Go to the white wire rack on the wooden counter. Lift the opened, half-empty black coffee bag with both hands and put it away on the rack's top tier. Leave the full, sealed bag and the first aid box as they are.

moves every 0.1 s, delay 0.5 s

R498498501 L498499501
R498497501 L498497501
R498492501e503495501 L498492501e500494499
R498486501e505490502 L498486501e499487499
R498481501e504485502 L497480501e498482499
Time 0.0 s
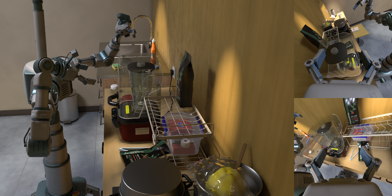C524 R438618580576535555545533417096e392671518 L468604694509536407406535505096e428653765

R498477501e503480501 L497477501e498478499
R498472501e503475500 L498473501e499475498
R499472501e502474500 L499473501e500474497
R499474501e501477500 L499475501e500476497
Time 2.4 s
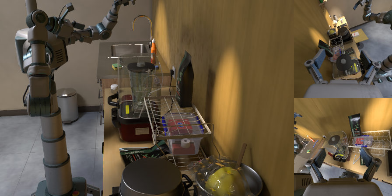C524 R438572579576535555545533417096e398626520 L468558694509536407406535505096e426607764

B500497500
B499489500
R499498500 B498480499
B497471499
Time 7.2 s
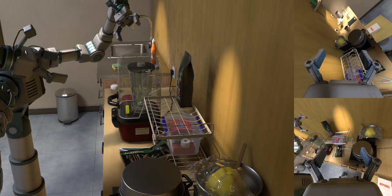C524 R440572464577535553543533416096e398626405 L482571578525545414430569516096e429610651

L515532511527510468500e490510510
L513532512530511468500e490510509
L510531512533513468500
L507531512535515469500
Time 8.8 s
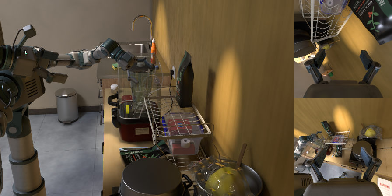C524 R440572464577535553543533416096e398626406 L498623591580550466560436548096e410628668

L485510497528515485500e489504505
L486509496525513487500e491503505
L487507495522512488500e493503503
L488506496519510490500e493502504
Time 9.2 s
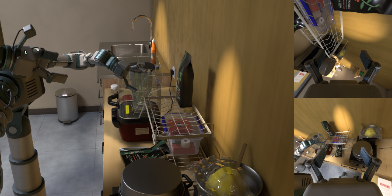C524 R440572464577535553543533416096e398626405 L493631591584543468542410490096e404630671

L489505497515509491500e494501502
L490503498512507493500e495501502
L492502498510505495500e497501502
L494501499507504496500
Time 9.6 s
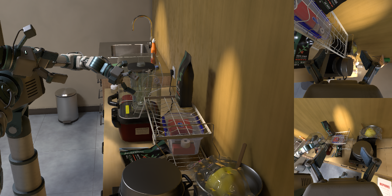C524 R440572464577535553543533416096e398626405 L487636589586538467516417447096e399631673

hold
hold
L499499501500500500500
hold
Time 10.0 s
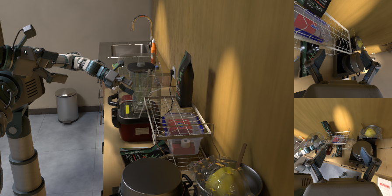C524 R440572464577535553543533416096e398626405 L483638587587535464499430428096e396632675

R500501502500500500462 L499500501500500500460
R505507503 L499503501500500500460
R510513505 L499506502500500500460
R515519506 L500510503500500500460
R519525508501500501500 L501513503500500500476
R524532509502499503500 L501516504
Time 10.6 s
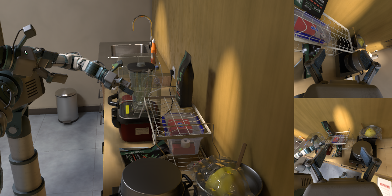C524 R440572464577535553543533416096e398626405 L483639586586534463495434425096e395632675

R528536510502499504500 L501518504
R529538512502500505500 L501520504499499501500
R529539513503500506500 L501520504
R528540516504499507500 L501521504
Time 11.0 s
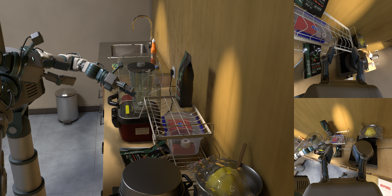C524 R444578465577535554543534416058e400632408 L483642587586535463495434425042e395633675

R527540520504499508500 L501521504
R525539525503499508500 L501520503500499501500
R523536528503499507500 L500520503
R521535532504500507500 L500521504
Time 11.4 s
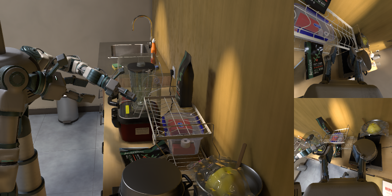C524 R457594469574538556542539418058e401646414 L484650588586535464496433426039e393637674

R518533536504500508500 L501521504500499501500
R515530540504500508500e515511516 L501521503
R513527542503500507500e519512520 L500520503
R510525545503500508500e521512523 L500520503
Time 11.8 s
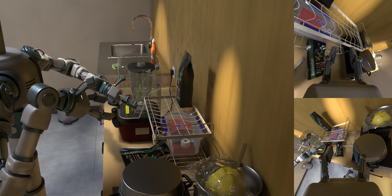C524 R469611478568543560539548421058e400656420 L485660589586536464497433426039e391641673

R508523548503500508500 L501521503500499501500
R506522549503499508500 L500521502
R504522548503499508500 L500520502500499501500
R504524547503500508500 L500520503
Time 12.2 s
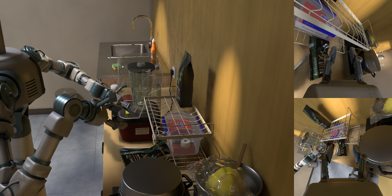C524 R478626493562547563533557425058e403661426 L486670590586537466499433426039e389645672

R504527545503500508500 L500520502
R504531542503500508500 L500521502500499501500
R504534538503500508500 L500521501
R504539534502500508500 L500521501
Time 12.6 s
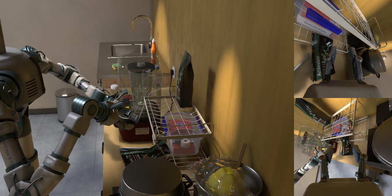C524 R482637514556551566527564428058e413666437 L487680591586537466500433426039e388650670

R504544529502500507500 L500520501
R504546522501500505500 L502520501
R504549515501501503500 L504520500
R503551509 L507519498500500501500
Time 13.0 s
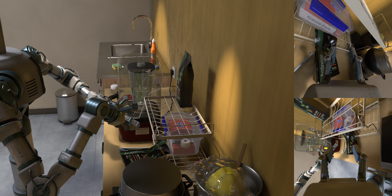C524 R484649534549554569519570431058e417672451 L488689592586538467502433426039e386654667

R503552504500500501500 L509517498
R503552502 L511514497500500500500
R504549502 L513512496
R506545503 L514509496
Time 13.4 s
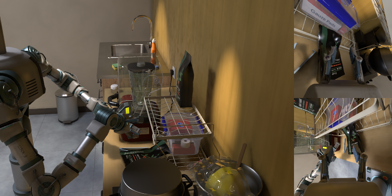C524 R487668547543557570512574433058e414678461 L489699593586539467502433426039e385659664

R508541504 L514506496
R510535505 L514504496
R511529506 L512502496
R510523506 L510500497
